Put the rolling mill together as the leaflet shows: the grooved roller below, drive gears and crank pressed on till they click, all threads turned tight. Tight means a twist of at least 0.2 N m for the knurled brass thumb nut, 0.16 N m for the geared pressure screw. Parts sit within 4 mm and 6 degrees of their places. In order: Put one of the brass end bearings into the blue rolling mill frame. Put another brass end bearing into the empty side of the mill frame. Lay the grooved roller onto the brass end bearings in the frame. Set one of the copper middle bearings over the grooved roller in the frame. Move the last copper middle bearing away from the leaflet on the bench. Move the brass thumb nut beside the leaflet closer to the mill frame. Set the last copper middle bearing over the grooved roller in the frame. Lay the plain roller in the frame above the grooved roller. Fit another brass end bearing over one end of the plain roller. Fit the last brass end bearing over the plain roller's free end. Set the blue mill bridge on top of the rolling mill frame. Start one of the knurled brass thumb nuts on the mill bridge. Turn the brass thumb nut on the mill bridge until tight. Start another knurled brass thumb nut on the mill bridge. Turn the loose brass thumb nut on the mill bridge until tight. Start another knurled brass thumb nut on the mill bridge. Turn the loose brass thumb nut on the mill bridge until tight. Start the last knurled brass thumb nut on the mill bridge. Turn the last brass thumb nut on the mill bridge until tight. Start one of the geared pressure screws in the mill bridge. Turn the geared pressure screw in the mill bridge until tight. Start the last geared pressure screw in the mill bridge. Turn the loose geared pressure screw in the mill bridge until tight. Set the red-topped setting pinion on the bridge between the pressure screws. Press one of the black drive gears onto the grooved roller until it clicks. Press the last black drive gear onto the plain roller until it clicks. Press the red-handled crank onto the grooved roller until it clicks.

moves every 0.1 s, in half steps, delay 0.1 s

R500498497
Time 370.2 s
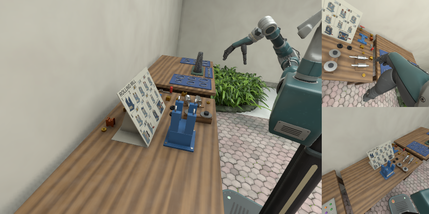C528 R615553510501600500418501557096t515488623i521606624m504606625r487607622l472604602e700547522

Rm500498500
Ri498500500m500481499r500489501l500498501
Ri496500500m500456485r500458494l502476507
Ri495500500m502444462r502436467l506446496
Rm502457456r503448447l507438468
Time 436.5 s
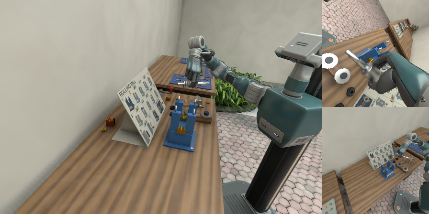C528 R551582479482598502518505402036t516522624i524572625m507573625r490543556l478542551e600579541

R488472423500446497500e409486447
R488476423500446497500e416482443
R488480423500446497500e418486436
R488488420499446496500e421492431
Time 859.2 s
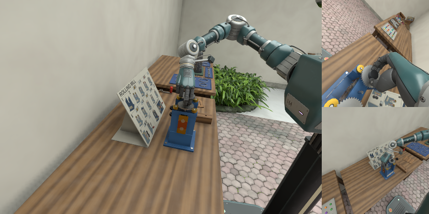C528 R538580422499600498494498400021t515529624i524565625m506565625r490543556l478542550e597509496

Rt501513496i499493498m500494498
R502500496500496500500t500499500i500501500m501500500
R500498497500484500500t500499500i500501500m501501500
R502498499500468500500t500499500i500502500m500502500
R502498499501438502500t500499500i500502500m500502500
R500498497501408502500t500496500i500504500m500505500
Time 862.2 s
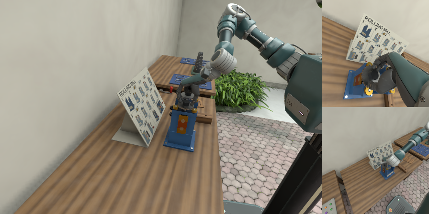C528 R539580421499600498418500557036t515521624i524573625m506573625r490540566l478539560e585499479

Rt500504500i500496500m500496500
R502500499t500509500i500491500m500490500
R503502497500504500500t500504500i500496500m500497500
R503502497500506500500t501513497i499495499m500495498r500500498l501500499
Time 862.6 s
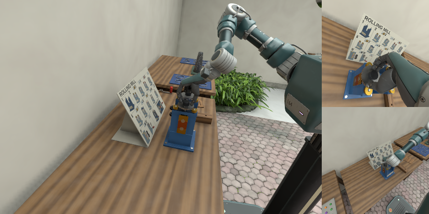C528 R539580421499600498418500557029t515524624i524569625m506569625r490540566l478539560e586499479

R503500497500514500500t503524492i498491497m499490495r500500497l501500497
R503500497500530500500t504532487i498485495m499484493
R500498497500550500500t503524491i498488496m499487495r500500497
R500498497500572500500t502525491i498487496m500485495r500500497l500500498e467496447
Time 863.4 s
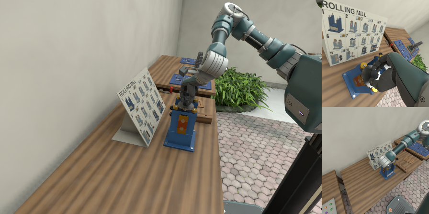C528 R538581421499600498473501596022t515530624i523566625m507567625r490540561l479540555e577500466

R503498497500594500500t503527490i498486496m499484494l500500498
R503498497500594500500t503527489r500501498l500501498
R503498497499596498500r499501498
R502498496499596498500t503530487i498484495m499483493l500501499
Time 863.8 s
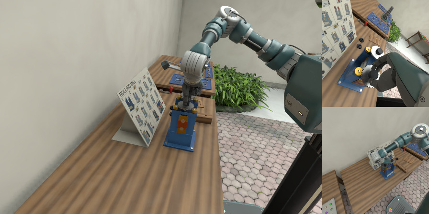C528 R538581422499600499546502589021t516530624i524566625m507567625r490541557l479541552e571505460

R502498496500594500500t503534485i498482494m499481492r499501499l500501499e494520505
R502498496498594501500t503536483i497481493m499480491r500502499
R503498497498586501500
R503498497498564501500t503535483
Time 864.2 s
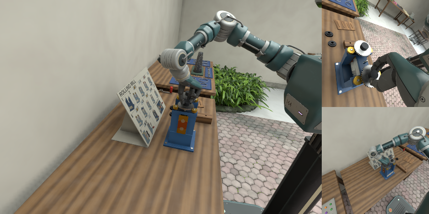C528 R538581422500600499588501548021t516530624i525566625m507567625r490542556l478542551e571507461

R502498496498544501500
R502498496498536501500e505500512
R502498496498534501500
R503498495498534501500
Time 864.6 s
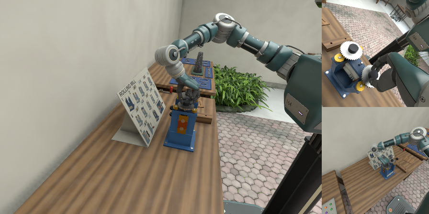C528 R538581422500600499599500512021t515530624i524565625m507567625r490543556l478542551e572509465

R503498495498534501500
R502498493498534501500
R502498493498534501500
R502498493498536501500t508536483i497483494
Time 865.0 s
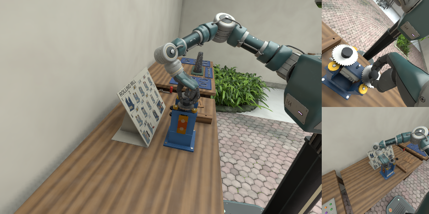C528 R538580423500600499599500486021t512530623i524564625m508567625r490543556l478542551e574509469

R502498493498536501500
R501498492498536501500
R501498492498536501500t512536483i497484494
R502498493500534503500
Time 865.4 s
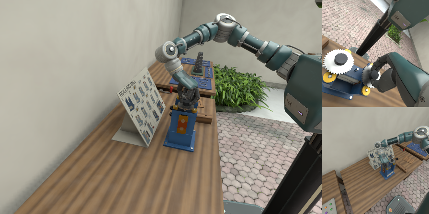C528 R538580423500600499594499465020t509530623i525564624m508568625r490543556l478542551e575509472

R502498493500534503500t514535484i496485495
R502500493500536503500
R501500492497532503500e516496521
Rt515534485i496486495
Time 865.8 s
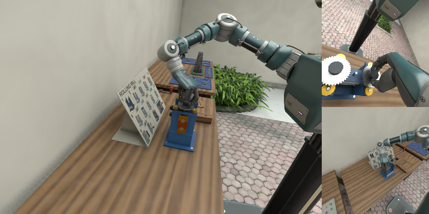C528 R538580423500600499583499444020t509530623i525564625m508567625r490543556l478542551e578509477

R499498493
R499498493500502503500t517533486m497481492
hold
Rt518532486
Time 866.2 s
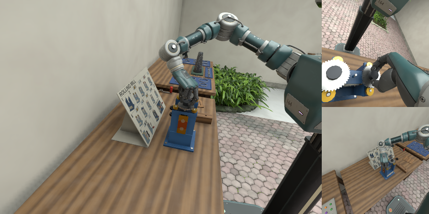C528 R538580423500600499578499438020t509530623i525563625m508567625r490543556l478542551e579508478

R500500494500508503500m499483493
R502500496500524503500m500485493e513508524
R506500500500532500500i496483494m500489495e520516535
R508500503500524500500i497481493m501493497
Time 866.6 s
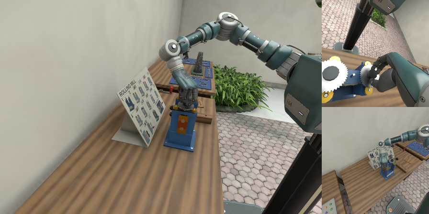C528 R537580421499600499574500433019t515529624i524567625m505561623r490543556l478542551e580508479

hold
R507500502
hold
Rt509520493i497488496m500496498
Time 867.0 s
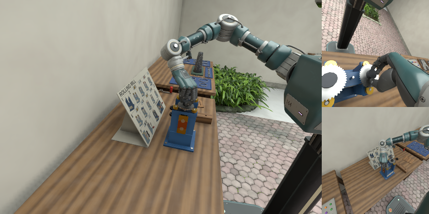C528 R537580421499600498567499426018t514530624i525566625m506561623r490543556l478542551e582510482

R508500503500498500500t502503500i499498500m500499500
R508500503500496500500t500499500i500501500m500501500
R508500503501494502500t501499500i500501500m500501500
R505500503501490502500t501499500i500502500m500502500
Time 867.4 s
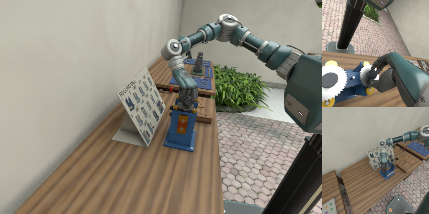C528 R538580422499600498568499427023t512527624i525568625m505563624r490543556l478542551e582510482

R504498502501478502500t501499500i500503500m500501500
R503500500501462502500t502493500i500507500m500507500r500498502l500499502
R502502499501444502500t503493500i499504500m501508500r500499504l501498503
R500504497500444500500t502495500i499502500m501509501r500498507l501498506
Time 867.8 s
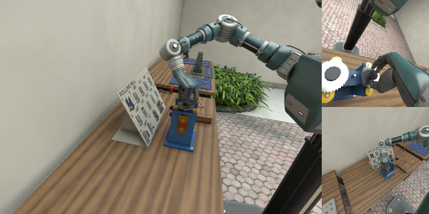C528 R538580422499600498580500440032t513523624i525572625m505568624r490542557l478541552e580510480

R500502494502464499500t501499500m501503501l500499503
Rr500500504
R503498500r500500502l500500502
Rr500500502
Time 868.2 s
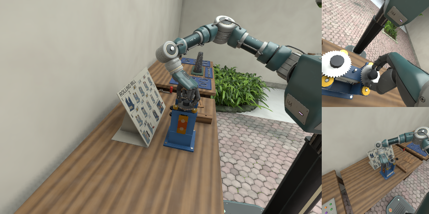C528 R538581422500600498591500459038t515520624i524573625m506573625r490541563l478540556e576511475

Rt500504500i500495500m500496500r500499503l501499504
Rt500510500i500490500m500491500r500499502
Rt500511500i500489500m500489500
Rt501507499i499497499m500497499r500500499l500500499
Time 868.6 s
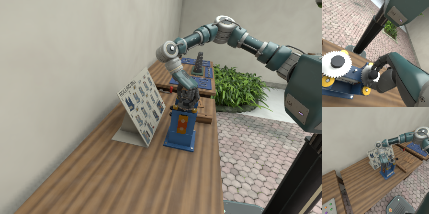C528 R538580422500600498591500459024t515527624i524567626m506567626r490540566l479539560e576511475

Rt502518494i498492497m500493496r500500497l500500498
Rt504532486i497485494m499487493l501500497
Rt504536483i497481493m499483492r500500497
R503498497500504500500t504536483i497478492m499481492r500500497l501501497
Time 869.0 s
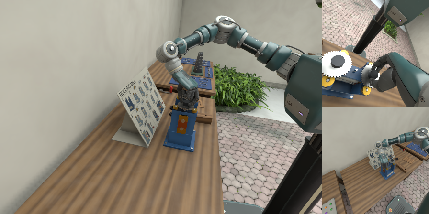C528 R538581422500600499591500459022t515530623i524567625m506566624r490540564l479539558e576511475

R505498496498514501500r500500497
R505498496498532501500m500481492r500500497l500500498
R503498497500546500500t505536483r500500497l500500498
R503498497500554500500
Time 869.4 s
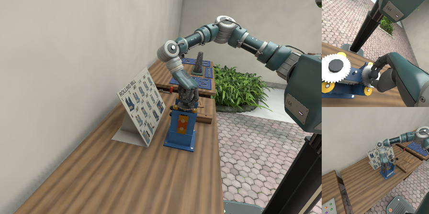C528 R538581423499600498584499446021t512530623i524565625m506566625r490540560l479539555e578511477

R502500496500554500500t509537482i497481493r500501497l500501498
R502498496500554500500t512536483l500501498
R500498494500546500500t514535484i497484494e528488526
R500498494498528501500t517533486i496486495m498481492r499501499l500501499
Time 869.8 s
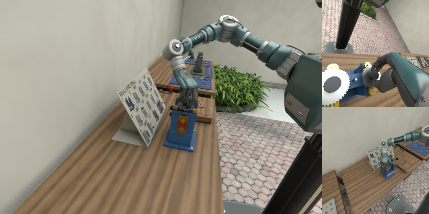C528 R538581423500600499560499420019t505531623i525562624m508567625r490541557l479540552e583511484

Rt519532487i496488496l500501499
Rt520530488m498483493r500501499
Rt521529488i496489496r500502499
Rt513518495i497493498m498490497r500501500
